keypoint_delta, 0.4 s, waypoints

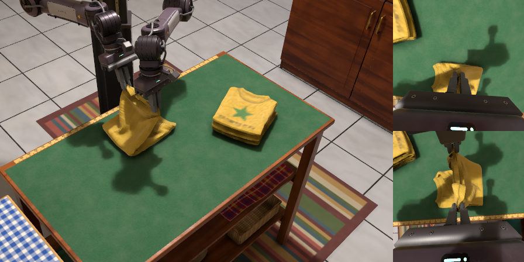R -177 965 1217, 25 93 -27, -72 -1 -70, 7. L -73 965 1112, 10 99 -9, -66 0 -75, 6. Base. Camera 1121, 4 69 72, 100 -6 0

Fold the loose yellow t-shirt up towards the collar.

R493501496505500504498500498 L493501496499499498505499505 B494505500
